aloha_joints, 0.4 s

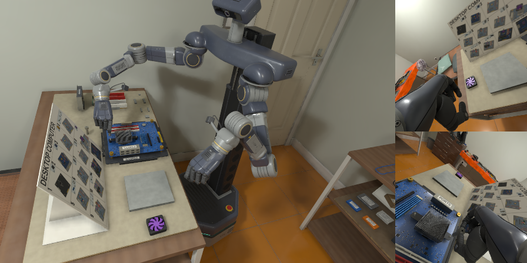R joints 40 82 -93 70 115 -58 -55, 566 -134 105, 2 3 -100, 27 96 3, 4, tips 17 33 106, 18 59 108, 6 45 63, -10 42 56, -22 42 51. L joints 72 45 -46 116 46 -102 5, 431 353 182, 0 0 -100, -100 0 0, 4, tips 18 -33 107, 18 -61 108, 6 -43 74, -10 -40 66, -21 -39 59. Torso joints 538. Base. Camera 836 772 797, -54 -61 -58, -80 58 14
[1.251, 0.784, -0.802, 2.025, 0.811, -1.777, 0.080, 0.04, 0.018, -0.033, 0.107, 0.018, -0.061, 0.108, 0.006, -0.043, 0.074, -0.010, -0.040, 0.066, -0.021, -0.039, 0.059, 0.705, 1.435, -1.632, 1.213, 2.000, -1.010, -0.965, 0.04, 0.017, 0.033, 0.106, 0.018, 0.059, 0.108, 0.006, 0.045, 0.063, -0.010, 0.042, 0.056, -0.022, 0.042, 0.051, 0.538, 0.000, 0.000, 0.000]

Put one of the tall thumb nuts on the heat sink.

[1.251, 0.784, -0.802, 2.026, 0.811, -1.777, 0.080, 0.04, 0.018, -0.033, 0.107, 0.018, -0.060, 0.108, 0.006, -0.043, 0.074, -0.010, -0.040, 0.066, -0.020, -0.040, 0.058, 0.703, 1.406, -1.633, 1.199, 1.991, -1.005, -0.991, 0.00, 0.017, 0.037, 0.104, 0.019, 0.052, 0.105, 0.006, 0.045, 0.063, -0.010, 0.042, 0.056, -0.022, 0.042, 0.051, 0.538, 0.000, 0.000, 0.001]
